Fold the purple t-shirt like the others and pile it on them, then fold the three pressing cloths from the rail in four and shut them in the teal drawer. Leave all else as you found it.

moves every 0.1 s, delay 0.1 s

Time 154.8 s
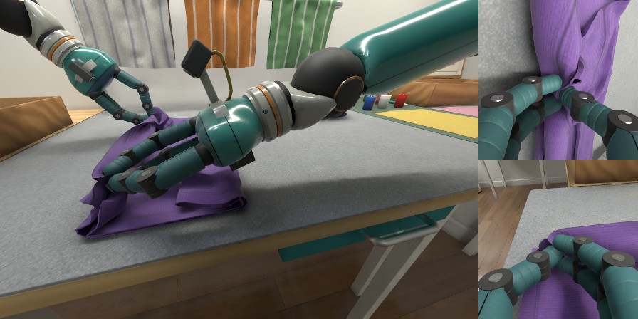C528 R471526286409535476474501597000t500495645i512503646m488504647e593478312 L449525346560578516575437520000t500509646i512495647m488497648e387476267 E485528

L504493501497500510500
L505493501497499511500
L505493501497499511500
L505493501497500510500
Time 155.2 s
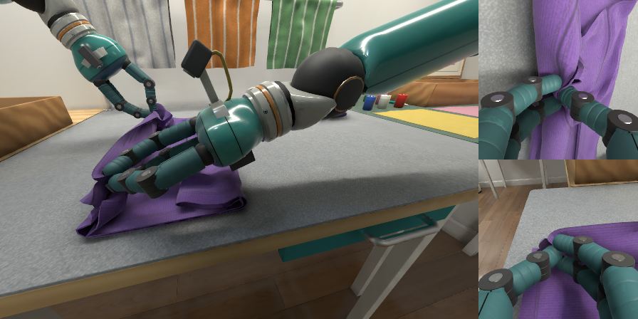C528 R471526286409535476474501597000t500495645i512503646m488504647e593478312 L450522347547587513584451523000t500509646i512495647m488497648e391470272 E485528

L504494501497500509500
L503495501498500508500
L502496501498500506500
L501497501499500504500
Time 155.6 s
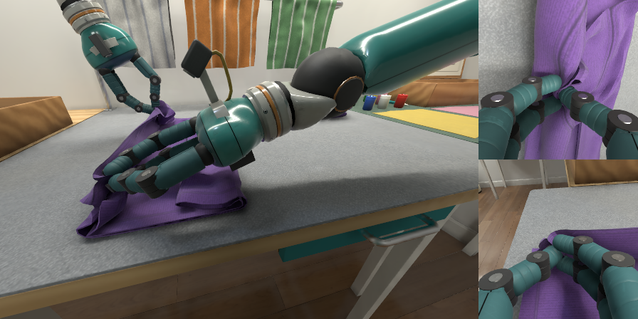C528 R471526286409535476474501597000t500495645i512503646m488504647e593478312 L452520347537592510589462524000t500509646i512495647m488497648e395466275 E485528

hold
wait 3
L501500500
hold
L501500499
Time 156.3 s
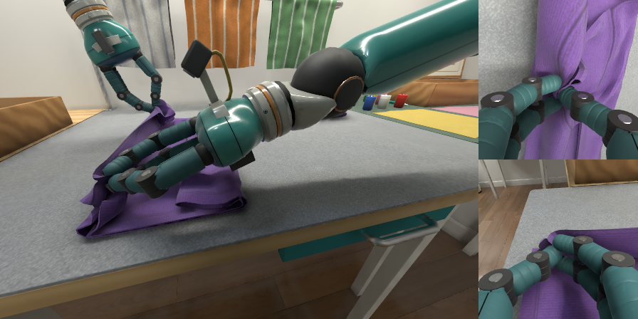C528 R471526286409535476474501597000t500495645i512503646m488504647e593478312 L452520347535593509590463524000t500509646i512495647m488497648e396465276 E485528

hold
hold
hold
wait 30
L502501501499500502500
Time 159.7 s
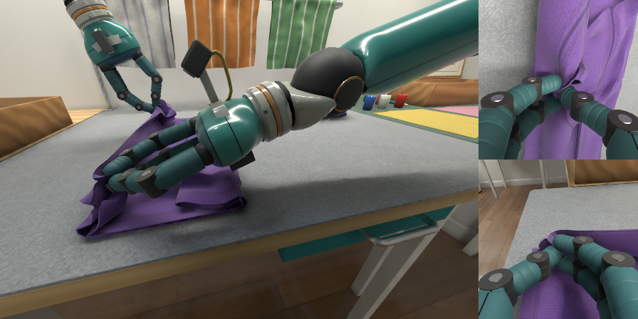C528 R471526286409535476474501597000t500495645i512503646m488504647e593478312 L452520347535593509590463524000t500509646i512495647m488497648e396465276 E485528

R501500500 L503501501499500505500
L505501501498500507500
R501500500 L504501501498500508500
R501500500 L505501502498500508500
